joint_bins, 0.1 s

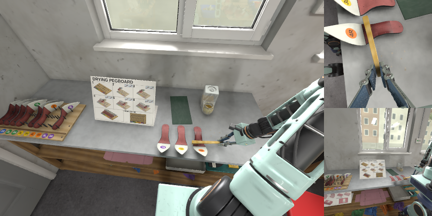R joints 46 47 6 116 37 29 10, 393 -170 42, 15 36 -92, 98 4 18, 13. Torso joints 408. Base. Head 6 49. Camera -2 143 762, 66 7 -75, 10 -99 0

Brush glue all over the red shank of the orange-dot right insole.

128 129 128 127 128 128 128 17 128 128 128 128 128 128
